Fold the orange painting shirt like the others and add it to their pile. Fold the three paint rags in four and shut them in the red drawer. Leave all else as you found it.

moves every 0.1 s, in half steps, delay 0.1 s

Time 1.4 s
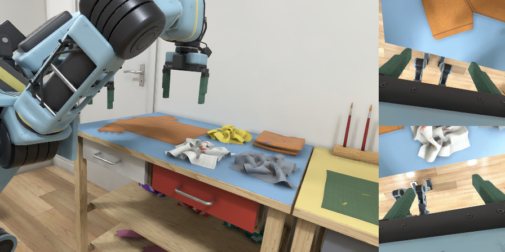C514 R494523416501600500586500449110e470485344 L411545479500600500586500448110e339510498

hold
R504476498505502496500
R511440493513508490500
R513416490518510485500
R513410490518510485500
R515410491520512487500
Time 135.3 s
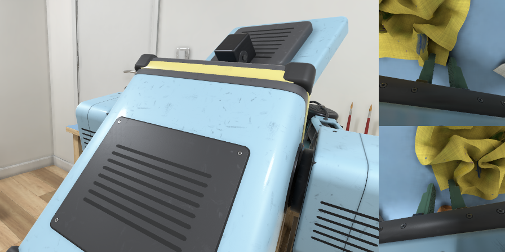C514 R559571481500600504521496598026e591531411 L525571494502600502443503418025e449532480

hold
hold
hold
hold
R501504503503500499500 L500502500
R501504503506500499500 L500504500
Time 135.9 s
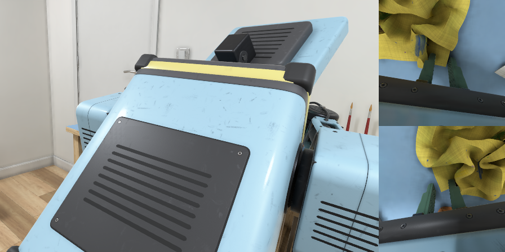C514 R559571481501600504521495598026e591531411 L525572494502600502443503418025e449532480

hold
hold
hold
R501504503500500500494 L501504503500500500494
R501504506500500500488 L501504506500500500488
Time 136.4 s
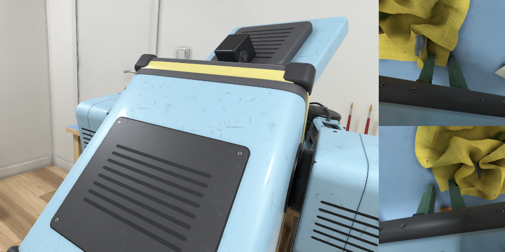C514 R559571481501600507521493598024e592532410 L525572494502600503443504418023e449532480

R500504507 L503504507
R502504508500500500493 L505504508500500500493
R502504508500500500493 L505504508500500500493
R502504508498500499495 L506506509
hold
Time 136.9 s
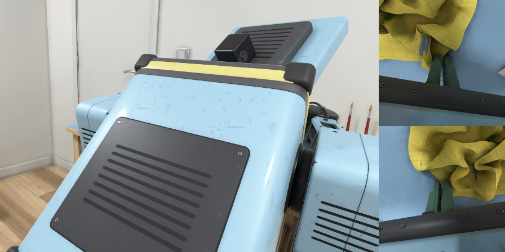C514 R560571483501600508521492598001e591532411 L526572496503600503443504418007e450532480

hold
R501506503
hold
hold
L500496500496500502503
L503490499494500506510
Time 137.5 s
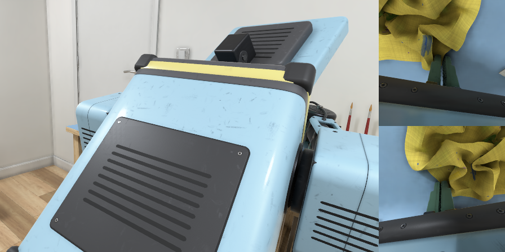C514 R560571484502600507521493598001e590531411 L526572496503600503443504418006e450532480

L507492504
L508498510499500502508
L508500514
L509500512
L505504508
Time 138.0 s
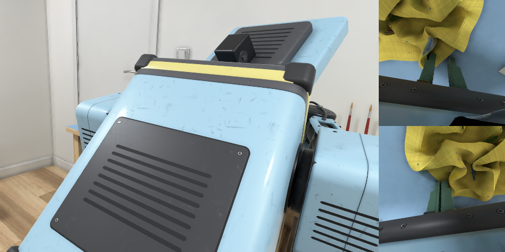C514 R560571484502600507521493598001e590531411 L528571498500600500443500418024e454532480

L501508503
L499510502
L502510501
hold
hold
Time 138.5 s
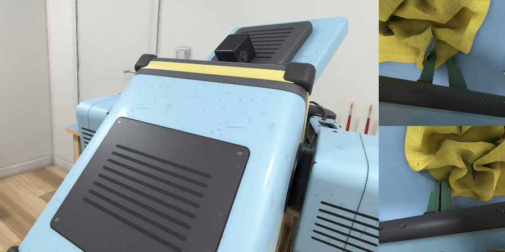C514 R560571484502600507521493598001e590531411 L528572499500600500443500418024e454532481

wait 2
L500504500500500500492
hold
L501504503
L501504503498500499503
R502506501499500502500
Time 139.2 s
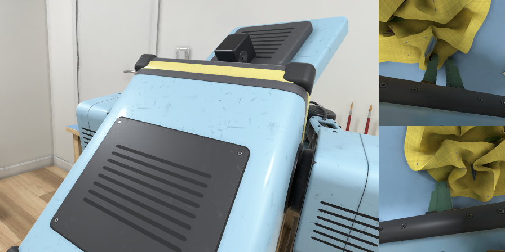C514 R560571484502600507521493598000e590531411 L528572499500600500443500418017e454532481

hold
L502504501500500500492
R502506501500500500500
hold
hold
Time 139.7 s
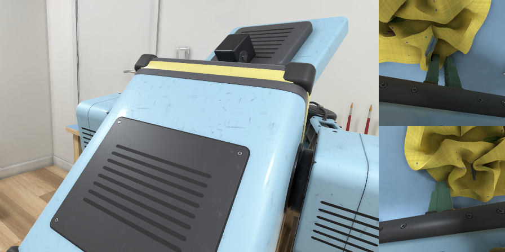C514 R560571484501600507521493598000e590531411 L528572499501600500443500418011e454533481

L499504502499500502494
L501504503499500502494
L501504503500500500500
hold
hold
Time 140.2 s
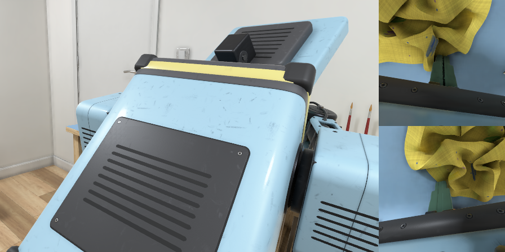C514 R560571484501600507521493598000e590532411 L528572499500600500443500418001e455533481

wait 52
Re500490500
Le500494500
Re498480499
R501496498497504501500 L496494502
R500482496494510501500 L486480503500498500500
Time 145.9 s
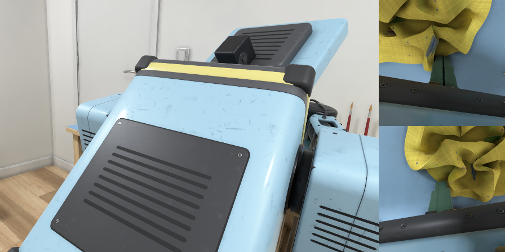C514 R560571484501600507520493598000e590528411 L528572499500600500443500418001e454532480

R498470492494512501500 L481468505500496500500
R496466491494512501500 L479464504500496500500
R499466490494514501500 L480464502
R501466491494514501500 L482464503500498500500
R498466492497512501500 L482464503503496499500
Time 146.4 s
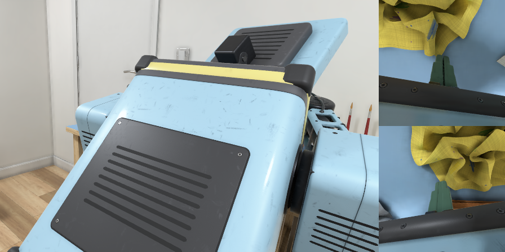C514 R560564482500600502531498595000e587524410 L524564500500600500445500416001e451529480

R496468491503510499500 L483466504505496496500
R496466491508510495500 L485466502508498495500
R499466490508510495500 L486468503508500495500
R497466489508510495500e511470486 L486466503508498495500e482482491
R496468491509508496500 L486466503508498495500e481482493
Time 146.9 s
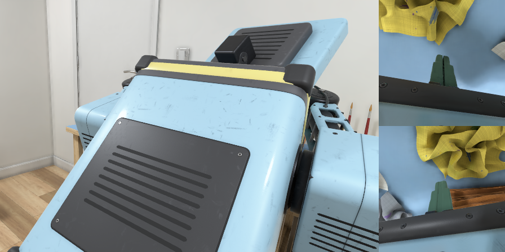C514 R559555479503600505541494591000e588519409 L519555501503600505447506415001e447525479

R496466491509508496500 L486466501508498495500e483486494
R498466492507510497500 L486468503508498495500e483486494
R496466491507510497500 L486466503508498495500
R497468489508508495500 L486466503508498495500
R498476492507506497500 L489476503
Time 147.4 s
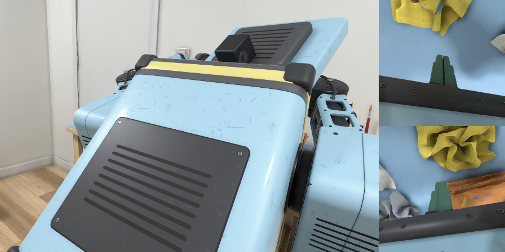C514 R558545477507599512548486586000e590512405 L515545501508599513449515415001e442521477

hold
hold
hold
hold
L508516498499512502500
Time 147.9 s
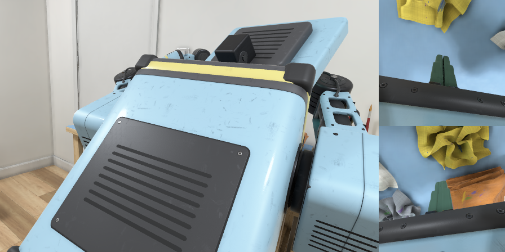C514 R558542476508598515550483585000e591510404 L514542502509599514450517415001e441520476

L517534496498526503500
L521542496497530505500
L521540496495528504500
L519540495495528504500
L519540495495530504506
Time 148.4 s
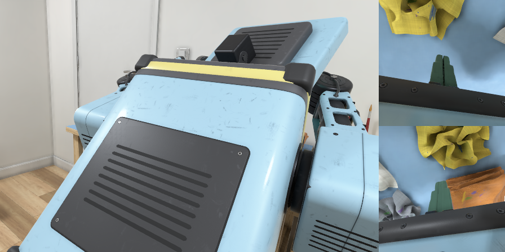C514 R558542476508598515550483585000e591510404 L518550501508599510433513427001e444524478

L519540495497530505500
L518540497497530505500
L518540497495528504500e518510504
L517538496495526504500
L511530497498516503500
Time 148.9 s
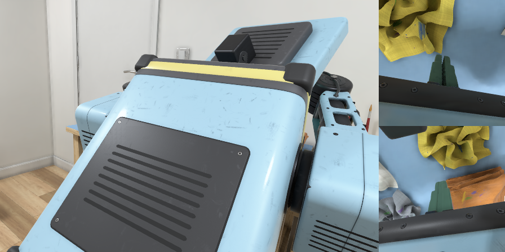C514 R558542476508598515550483585000e591510404 L523561500506600504415507448003e448529480

L506524499
L503520499
L502518501
L502516501501500498500
L502514501
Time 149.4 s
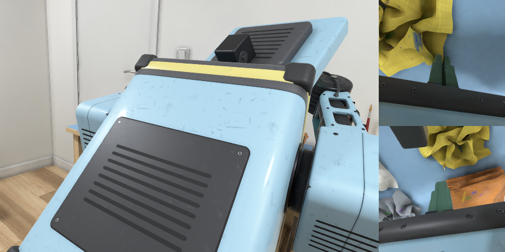C514 R558542476508598515550483585000e591510404 L525568500504600502411505454003e450531480

L502512504
L503512502501500498500
L503514502
L502512501499500497507
L503506502
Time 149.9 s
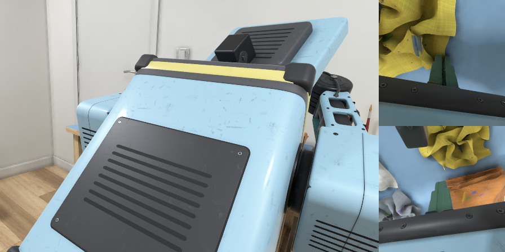C514 R558542476508598515550483585000e591510404 L526572500506600503411507454003e449533480

L505504503499500502510
L509504505
L509504505499500502508
L508504502
L507504504500500500507
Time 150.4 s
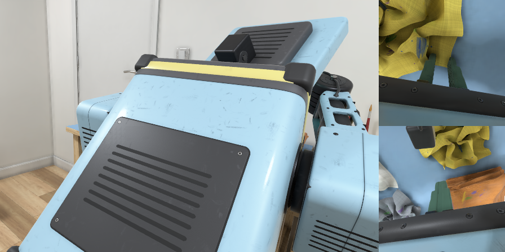C514 R558542476508598515550483585000e591510404 L527572501506600502411506454025e451534481

L509504505
L509504505500500500507
L510504504
L507504504499500502500
L503506502499500506500
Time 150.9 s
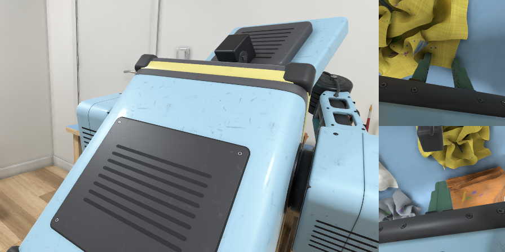C514 R558542476508598515550483585000e591510404 L529572502505600502411506454039e454533481

L502508501496500510500
L502506501496500507500
L502506501
hold
hold
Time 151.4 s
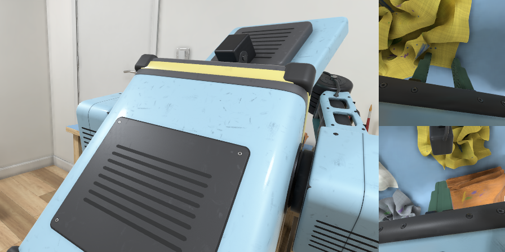C514 R558542476508598515550483585000e591510404 L530572502500600500411500454039e457533481

R502500501 L502506501500500500493
L503506502500500500490
hold
L502506501499500502494
L503506502
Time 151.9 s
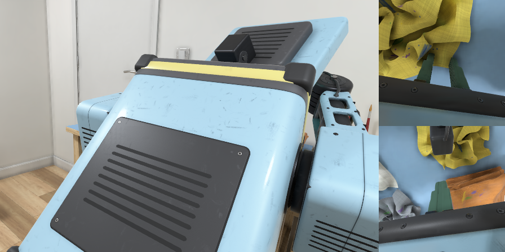C514 R558542476508598515550483585000e591510404 L530572502501600500411501454024e457533481

L503506502500500500495
hold
L502506501500500500495
L503506502
hold
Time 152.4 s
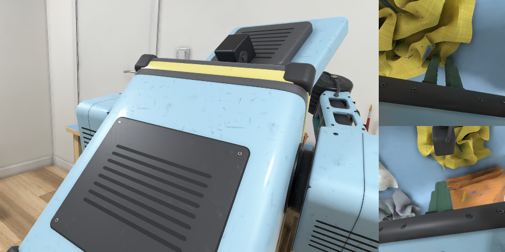C514 R558542476508598515550483585000e591510404 L531572503501600500411501454014e458533481

hold
L504506500499500502493
L506506501499500502493
L502506501500502500495
hold
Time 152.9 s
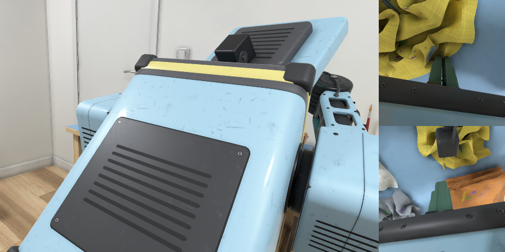C514 R558542476508598515550483585000e591510404 L532572503500600500411500454004e459533481

L500506500
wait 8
R499506502493494503500 L496498500499492502500
R499510502488488504500 L490488501499484502500e494488499
R499512502487484506500 L489480503500482500500e488482497
R498512499486484508510 L488478500498482499500
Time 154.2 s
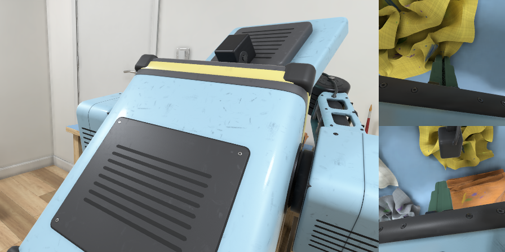C514 R558543476506599511547487587000e589511405 L531571503500600500414500449002e459532480

R497512501486486508506 L488478500500482500500
R498512503487486506500 L487478502500480500500
R496522507494484501500 L479480504500480500500
R494534513503484499500 L469482504500478500500
R492538516504486500500 L465482504500476500500
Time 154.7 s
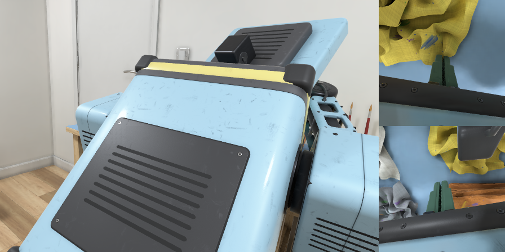C514 R557547477500600501534499594002e585515408 L527565504500600500424500435002e455529480

R494538517504486500500 L462480505499476502500
R494538517504484498500 L464480506499478502500
R493534515504486498500 L466482505500480500500
R496520510503492499500 L479490504500488500500
hold
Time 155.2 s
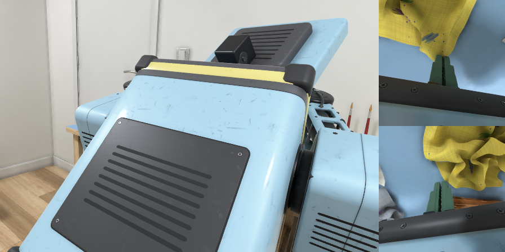C514 R555557481501600504520496598002e585521410 L517560505500600500440500420002e447528479

L500500500500498500500
hold
hold
R502518497500496500500
R505534496500492500500
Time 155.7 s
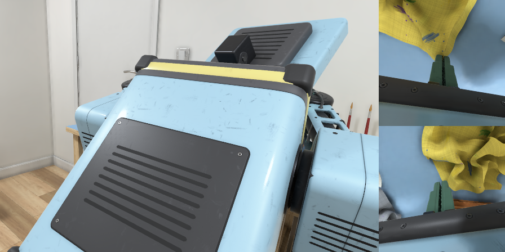C514 R555558481501600505519495598002e585521410 L516560505500600500442500419002e447527479

R507538497500490500500
R506534499500492500500e517510496
R504528500500496500500e511508497
R502520504503498499500
R501518506
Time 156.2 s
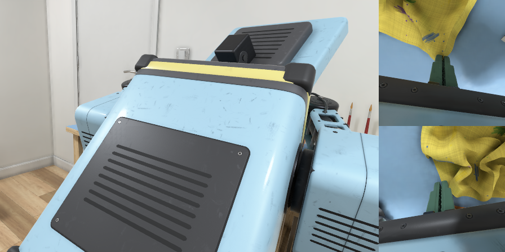C514 R557567481500600505512495599002e590525410 L516559505500600500442500419002e447527479

R501514506503500499500
R499512506
R501512506
R501510506
R501508506
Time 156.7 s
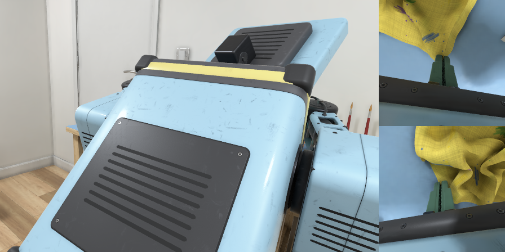C514 R557571482501600507512493599002e590527410 L516560505500600500442500419002e447527479

hold
R499506502
hold
hold
R499500502 L476496509500490500500
R500494504 L455492517500482500500
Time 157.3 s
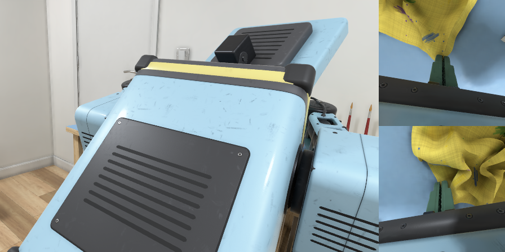C514 R557571483501600507512493599002e589528411 L516559505500600500442500418002e447527479

R499494509 L463492515498486499500
R501498510
R503506507
R501510503
hold
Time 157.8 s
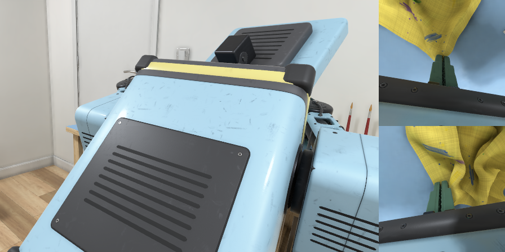C514 R557571485501600507512493599002e587528411 L510558507500600500449500414002e442528479

R500506500
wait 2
R498506499499500502509
R499506497499500502516
R499506494
R500506493498500499508
R500506493
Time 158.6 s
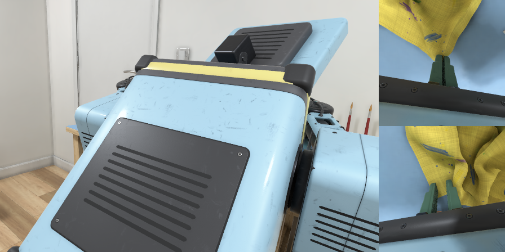C514 R557571484500600507512493599017e588528411 L510558507500600500449500414002e442528479

R499506494498500499508
R500506496
R500506496499500502508
R500506493
R500506493498500499500
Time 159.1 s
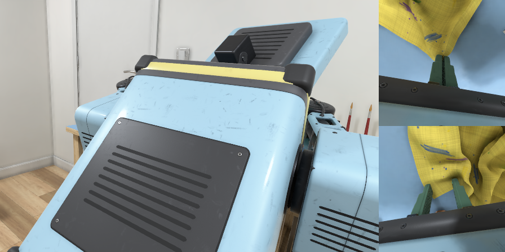C514 R557571483500600506512494599040e589528411 L510558507500600500449500414002e442528479

R500508496496500500500
R498508499493500500500
R500508500494500501500
hold
hold
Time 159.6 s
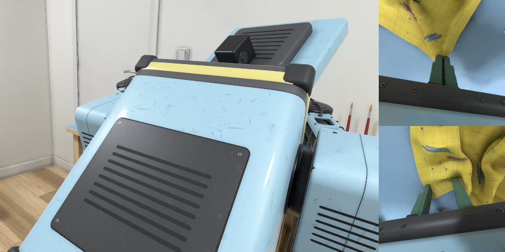C514 R557571482500600502512498599040e587528411 L510558507500600500449500414002e442528479

R500506500500500500492
hold
hold
hold
R500506500500500500496
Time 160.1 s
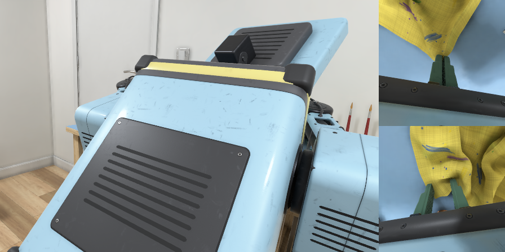C514 R557571482500600502512498599032e587528411 L510558507500600500449500414002e442528479

hold
hold
hold
R500506500500500500494
hold
hold
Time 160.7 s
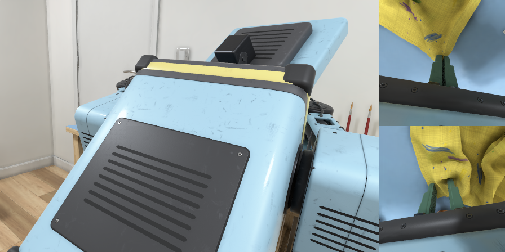C514 R557571482500600502512498599022e588528411 L510558507500600500449500414002e442528479

hold
R500506500497500501495
hold
R499506502500500500500
hold
R500506500500500500494
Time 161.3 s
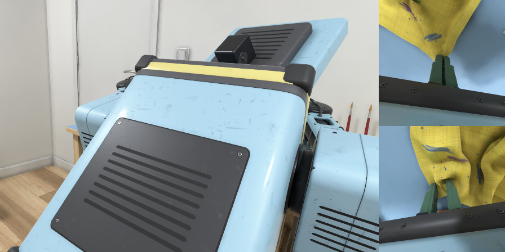C514 R557571482500600502512498599017e587529411 L510558507500600500449500414002e442528479

hold
hold
hold
R498506499499500502494
R498506499499500502494
R500506500
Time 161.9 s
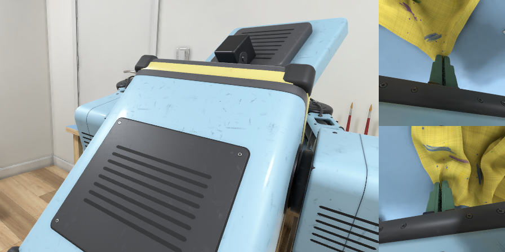C514 R557571482500600502512498599003e587529411 L510558507500600500449500414002e442528479

hold
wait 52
R499490497501508498500 L500496500503500499500
R499474494504518498500 L500492500504500498500
R497464493504522498500 L498488499504500498500
R497462493503522499500e500472493 L498488499504500498500e493488496
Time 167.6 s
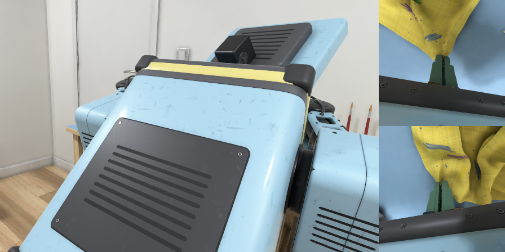C514 R557568481501600504521496598003e588527411 L510557507501600501449502414002e441528478

R496464495504522500500 L497488501504500498500
R499464494506522499500 L497488501504500498500
R499464494504522498500 L498490499504500498500
R498462496504522498500 L498490499504498498500
R496464495504522498500 L497488501504498498500
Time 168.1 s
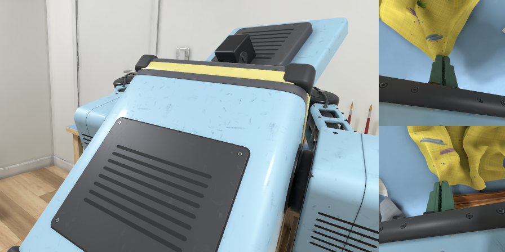C514 R556558480503600507541492591003e588520409 L509554507503600505449506414002e440526478

R499466494503520499500 L497488501504500498500
R499480497503512499500
hold
R500500500
hold
hold
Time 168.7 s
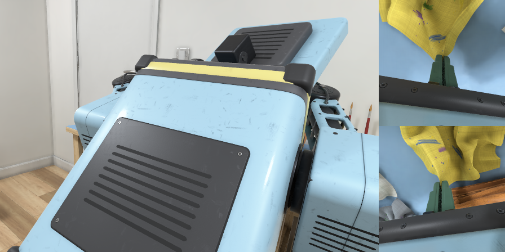C514 R556552479505599509551490585003e587517408 L509552507505600507449508414002e438525477

hold
R503476495504500498500 L500474496507500497500
R506450487510500495500 L499450490511500493500
R506438483514500492500e514456478 L497438486514500492500
R507440485514500492500 L497440489514500492500
R507442485511500493500 L498442492511500493500
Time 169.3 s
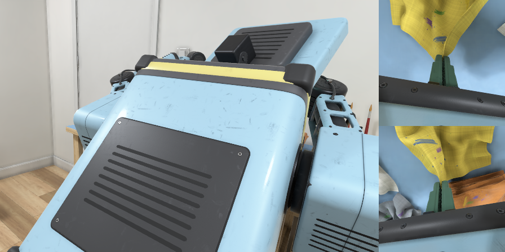C514 R556543477509598515550482585003e589511405 L508543505509599514449517415002e437522476

R507442485511500493500 L499440490511500493500e493472489
R507440485512500491500 L499440490512500491500e493472489
R505444484512500491500 L497444489512500491500e495474490
R504466490 L497466493
R501490498
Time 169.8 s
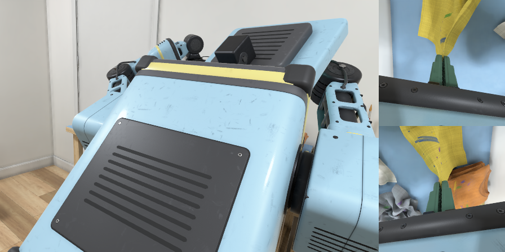C514 R558527473516595527548469582003e591502399 L508527503516595525451530418002e435515473

R501500503
R499500502500500500500
hold
R499492497e502502504 L501492498e507504504
R499480497e501506510 L501480498503500499500e514506508
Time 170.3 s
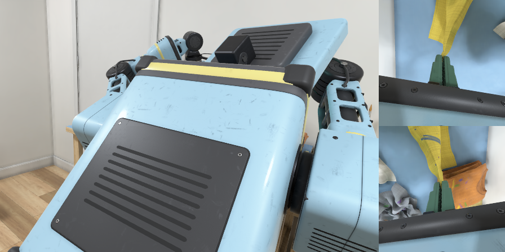C514 R558526472516595528548468581003e591501399 L508526503516595526451531418002e435515473

R498466499503500499500e495500511 L498468499e516496508
R498456499e489492510 L498456499e520488505
R498450499e483482508 L498448499e521476501
R500456500e485478505 L500456500e511468497
R500460500e489474503 L500462500e503462495
